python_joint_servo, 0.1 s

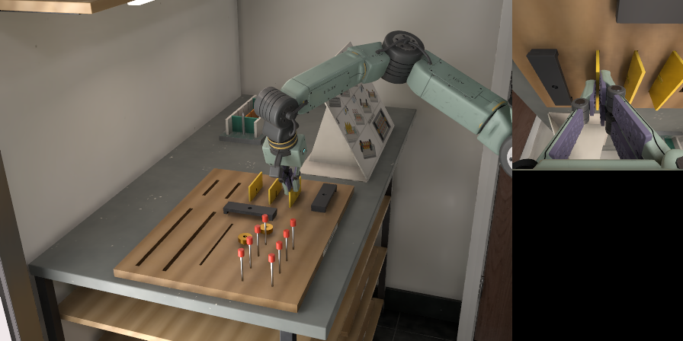R joints 43 117 -99 91 -75 103 -29, 735 -65 68, -12 -40 -91, 96 -28 0, 3. Torso joints 617. Base. Camera 723 1201 690, 7 -91 -42, -100 -6 -3
arm.servo_j([0.743, 2.035, -1.734, 1.596, -1.312, 1.799, -0.514])
arm.gripper.move(0.003)
torso.move(0.617)
base.move(0.000, 0.000, 0.000)

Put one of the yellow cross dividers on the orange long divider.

arm.servo_j([0.743, 2.041, -1.729, 1.592, -1.308, 1.805, -0.518])
arm.gripper.move(0.000)
